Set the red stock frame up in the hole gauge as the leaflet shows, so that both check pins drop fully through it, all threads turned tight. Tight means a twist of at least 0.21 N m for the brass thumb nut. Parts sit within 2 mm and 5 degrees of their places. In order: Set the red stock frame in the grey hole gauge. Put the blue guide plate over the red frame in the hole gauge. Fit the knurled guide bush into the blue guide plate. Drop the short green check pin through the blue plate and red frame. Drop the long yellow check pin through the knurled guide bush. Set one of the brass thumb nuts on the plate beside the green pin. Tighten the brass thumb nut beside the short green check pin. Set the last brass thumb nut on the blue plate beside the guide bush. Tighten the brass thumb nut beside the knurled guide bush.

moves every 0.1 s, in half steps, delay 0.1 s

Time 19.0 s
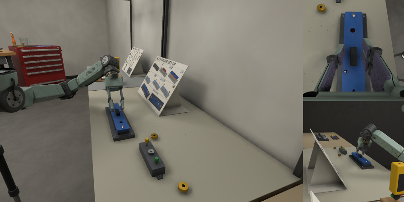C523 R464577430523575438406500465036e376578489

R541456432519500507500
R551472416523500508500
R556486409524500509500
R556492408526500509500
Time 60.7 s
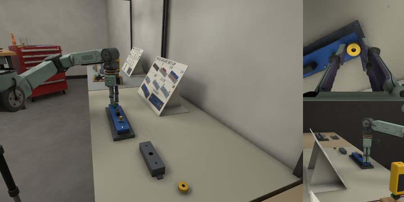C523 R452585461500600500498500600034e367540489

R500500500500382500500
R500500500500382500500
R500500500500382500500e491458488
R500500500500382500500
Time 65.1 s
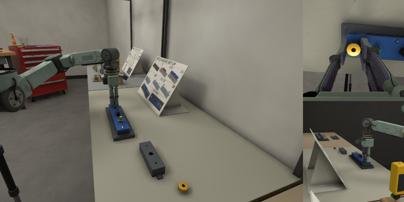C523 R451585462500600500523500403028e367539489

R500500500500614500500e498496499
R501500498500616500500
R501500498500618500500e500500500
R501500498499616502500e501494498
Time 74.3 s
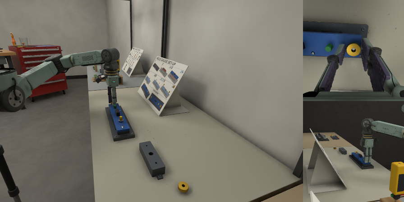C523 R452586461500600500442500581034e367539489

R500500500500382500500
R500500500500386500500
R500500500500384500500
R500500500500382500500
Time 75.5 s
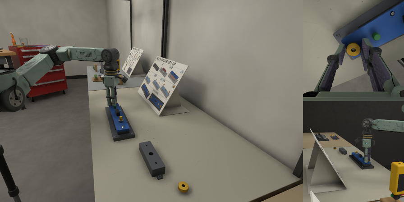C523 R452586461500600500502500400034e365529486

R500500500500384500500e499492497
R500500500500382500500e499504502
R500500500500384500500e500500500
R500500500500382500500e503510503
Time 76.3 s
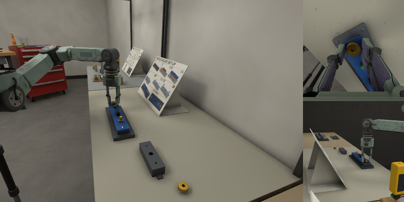C523 R452586462500600500600500492034e365529486

hold
R500500500500508500466
R500500500500520500500
R500500500500546500500
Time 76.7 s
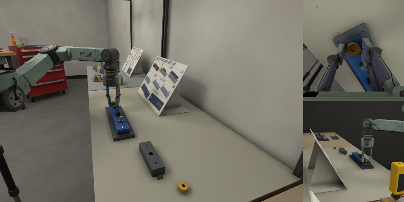C523 R452586462500600500599500488031e365530486

R500500500500574500500
R500500500500600500500
R500500500500614500500
R500500500500620500500
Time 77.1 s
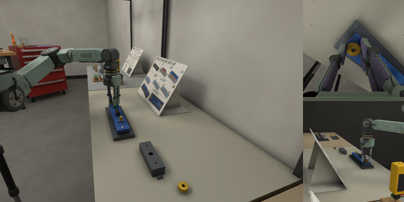C523 R451586462500600500577500436028e366536488

R501500498500622500500
R501500498500622500500e503514503
R501500498500622500500e502504501
R500500500499624502500
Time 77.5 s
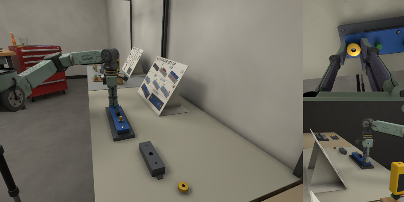C523 R451586462500600500499500400028e367539489

R500500500499622502500e500498500
R501500498498622499500
R501500498498624499500e500502500
R501500498498624499500e501494498
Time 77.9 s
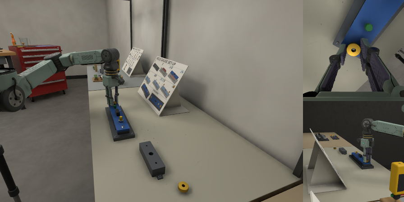C523 R452586462500600500423500437028e367541489

R501500498499622502500
R500500500499622502500e501492498
R500498500500624500500e498496499
R500498500500622500500e499506502
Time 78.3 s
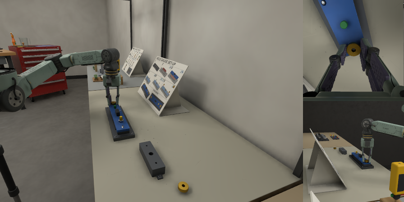C523 R452586461500600500402500520028e367539489

R500498500500622500500e498496499
R500500500500624500500
R500500500500622500500
R500500500500622500500
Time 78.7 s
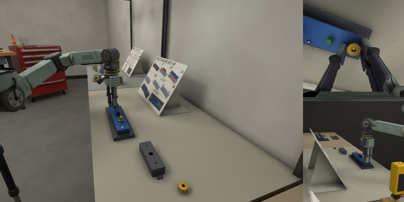C523 R451586461500600500453500588029e367542490

R502500501500616500500
R500500500500576500500
hold
hold
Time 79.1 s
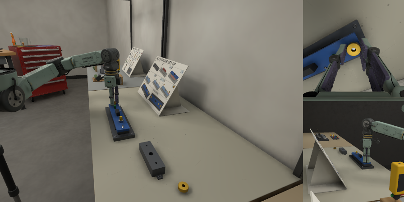C523 R452586462500600500517500599029e369546490

R500500500500502500500
hold
hold
R500500500500500500513
hold
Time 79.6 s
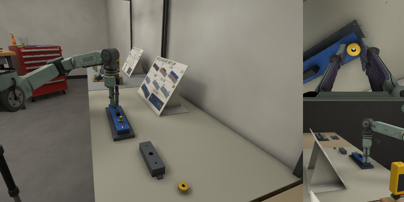C523 R452586461500600500517500598030e369546490

hold
hold
R500496500
R501478498500498500500
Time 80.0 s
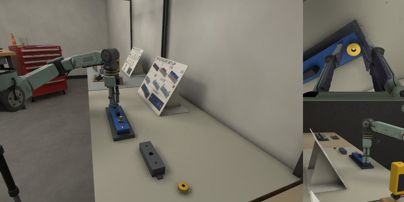C523 R452585462500600500517500598041e369546490

R505458491498492499500
R522448463498476495500
R539452433494458492500e538456484
R554460407493446489500
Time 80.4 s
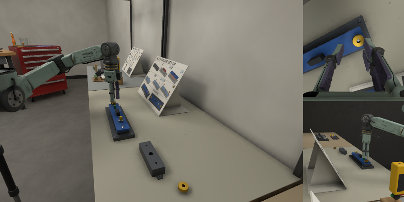C523 R456576454503600498501502600041e373539488

R564472393491436488500
R565482389488432487500
R564486391484430486500
R563488389482426485500
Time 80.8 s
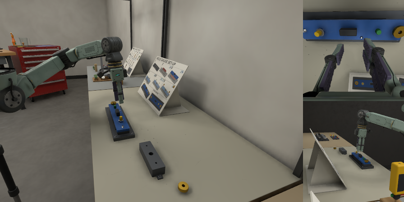C523 R469571432514599494455511589041e386531482

R562492392479426486500e566494469
R560496396476428489500e568506469
R562498397474428489500
R559498400474430491500e562500463
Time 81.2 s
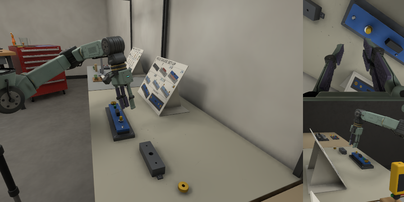C523 R482570409525596490418527551041e400529474

R556500401472430490500e567514462
R558504402469430491500e564510457
R558504402469432493500
R560504398467432492500
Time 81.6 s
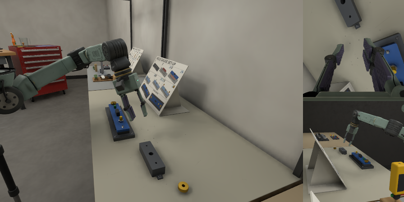C523 R494570388536592486407536499041e414529465

R560506398464434494500
R562510397460434494500
R564512393458434493500
R564516393460438494500
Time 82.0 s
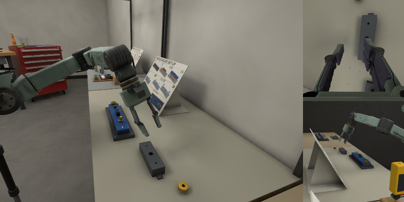C523 R506572366547586481421531447041e425528451

R564522391457440495500
R563532395458444498500
R559542400460448499500
R547554423467460497500
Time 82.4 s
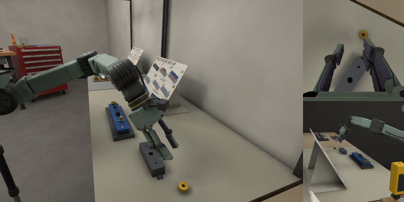C523 R519578344556580478451510413041e437533433

R529556453475470498500
R516538480484484498500
R505516493
R499502502499500497500
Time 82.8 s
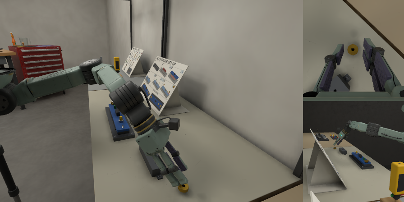C523 R523586337560577476464499407041e440538429

R499502502
hold
hold
hold
R509520499
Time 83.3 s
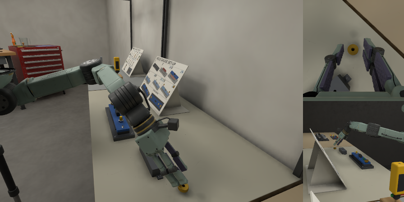C523 R523586337560576476464500407041e440538429

R514538496502498501500
R514542496
R510530495500500500500
R506516500
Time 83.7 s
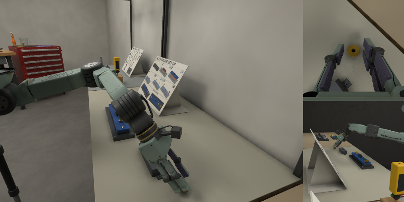C523 R526593337560577477464500407041e442542427

hold
hold
hold
R500500500500500500460
hold
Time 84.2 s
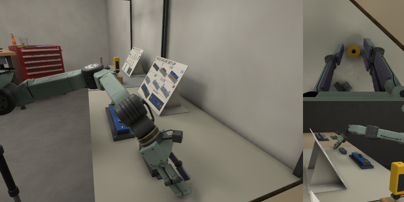C523 R526594337560577477464500407041e442543427

hold
hold
hold
hold
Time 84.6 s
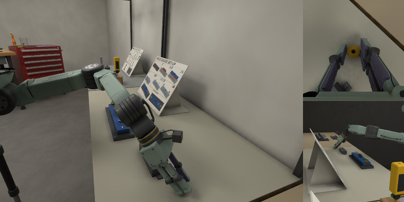C523 R526594336560577477464500407029e442543427

hold
hold
R497488501
R497468501500498500500
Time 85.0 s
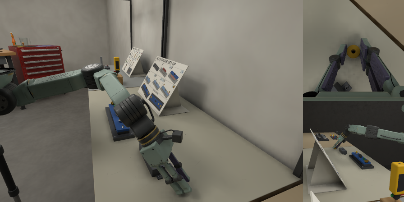C523 R526593337560577477464500407029e442543427

R491444514500496500500
R476430532499492502500
R458428553499490502500
R444442569501488503500
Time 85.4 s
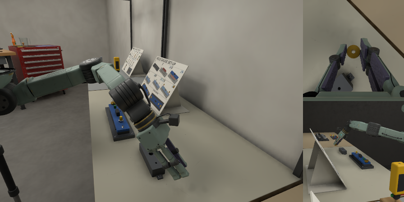C523 R521580343561577480469499405029e438535433

R436458579501488503500
R429470585501486503500e452488581
R428480589501486503500e454508581
R427488591501484503500e448506581
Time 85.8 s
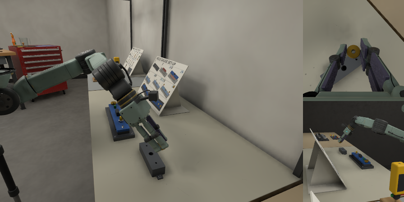C523 R507573360562577486478500402029e428531449

R430492590500484500500
R425496590500484500500
R427500591501486503500
R427504591501486503500
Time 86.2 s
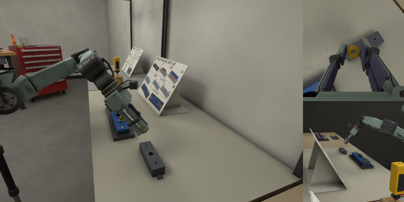C523 R492572379563577492488500401029e414530465

R428512589500486500500
R425520590500486500500
R436528579500488500500
R451538561500492500500
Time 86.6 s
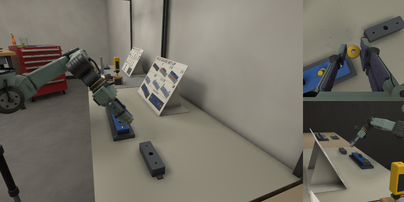C523 R477575397564576498498500400029e396533478

R470536536502494501500
R486520516
hold
R500500500499500502500
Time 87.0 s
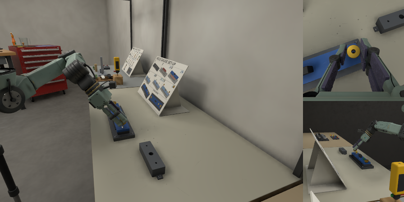C523 R473580402564577500500500400029e391535481

hold
hold
R500506500
R501512498
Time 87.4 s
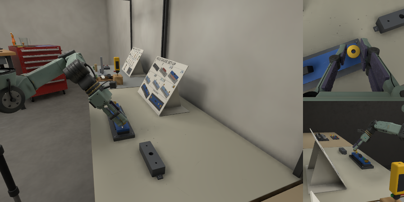C523 R473580402564577500500500400029e391535481

R501514498
R498512499
R498508499
hold
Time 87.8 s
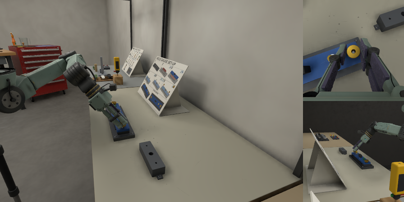C523 R473583402564577500500500400029e392536481

hold
R500502500498500499510
R500502500498500499506
hold
hold
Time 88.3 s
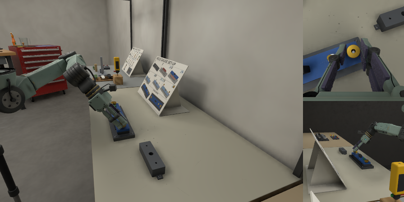C523 R473583402564577500500499400035e391537482

R502500501500486506500
R503502499498462516500
R503502499495442526500
R503502499490428533500
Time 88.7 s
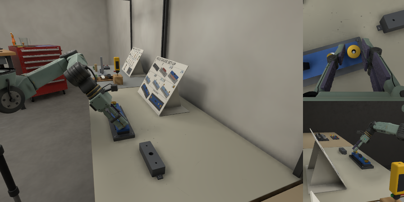C523 R473583401558581509517499402035e400531475

R503500499485418537500
R501502498478414537500
R500502500474410531500
R502502501470408525500
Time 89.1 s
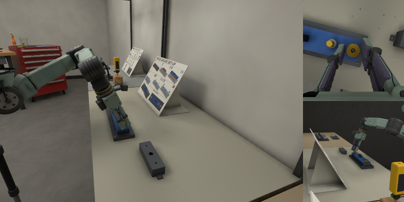C523 R474584401524595522570499428035e413528465

R502500501468406518500
R502502501468404512500
R501502503473400505500
R501502503479396499500e484502515
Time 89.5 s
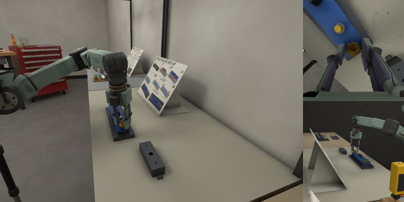C523 R474584401501600507599500490035e414530465

R500500500488418498500
R500500500494458500500
R500500500
R500500500500500500500
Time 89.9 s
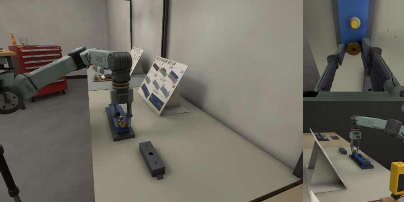C523 R474584402500600499593501536035e412529467

hold
R500500500500506500487
R500500500500512500500
R500500500500532500500
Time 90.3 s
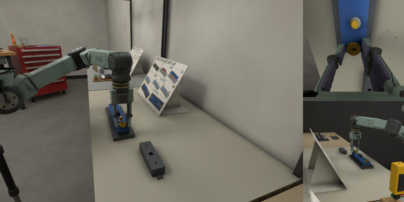C523 R474584402500600499594501533032e412530467

R500500500501560498500
R500500500500584500500
R500500500500602500500
R500500500500612500490e511536504
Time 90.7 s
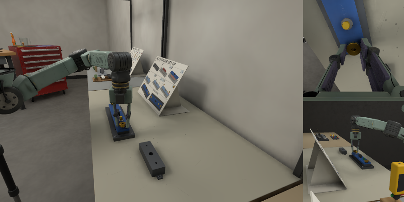C523 R474584402500600500599500487029e413534467

R500500500498614499500
R500500500498614499500
R501500498500614500500e502506501
R501500498500614500500e500498500
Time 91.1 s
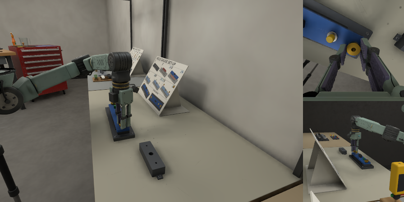C523 R474584402500600500558500418028e415539468

R501500498500616500500
R500500500500614500500e498494499
R501500498498614499500
R501500498498614499500e502506501
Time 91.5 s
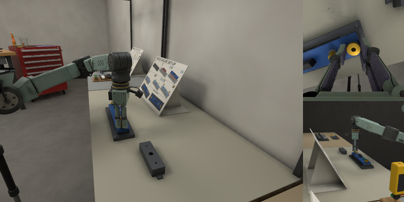C523 R474584402500600500478500402028e415539468

R501500498500614500500e498494499
R501500498500614500500
R501500498499614502500e501510503
R501500498499614502500e497494501
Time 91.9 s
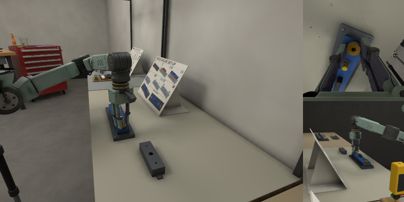C523 R474584402500600500413500451028e415540468

R501500498497614501500
R501500498499616502500e502508501
R501500498500616500500e498494499
R501500498500616500500
